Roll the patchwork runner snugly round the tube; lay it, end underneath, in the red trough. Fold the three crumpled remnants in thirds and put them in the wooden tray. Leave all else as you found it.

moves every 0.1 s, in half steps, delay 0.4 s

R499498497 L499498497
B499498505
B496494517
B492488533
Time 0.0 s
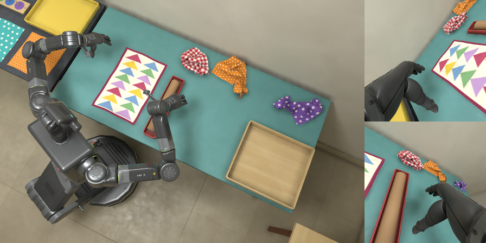C573 R487867384500600500575500567096t515488623i521606624m504606625r487607622l472604602e482854298 L390856460500600500426500433096t515512623i521394624m504394625r487393622l472396602e304849451

B489482549
B487478560
B486475566
B485474568
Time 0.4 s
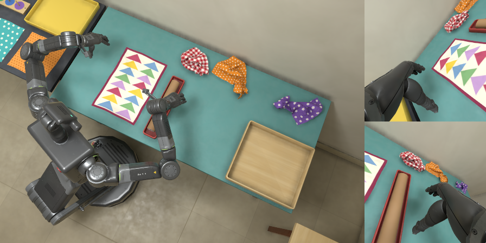C573 R485868387500600499572501569096t515488623i521606624m504606625r487607622l472604602e483854299 L385857459500600499428499431096t515512623i521394624m504394625r487393622l472396602e302849449

B486476565
B488479558
B490483548
B493488534
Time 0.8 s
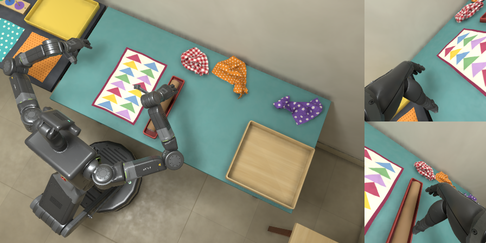C573 R473867398500600500559500581096t515488623i521606624m504606625r487607622l472604602e487854311 L362856451500600500442500419096t515512623i521394624m504394625r487393622l472396602e284849428

B496494516
hold
hold
hold
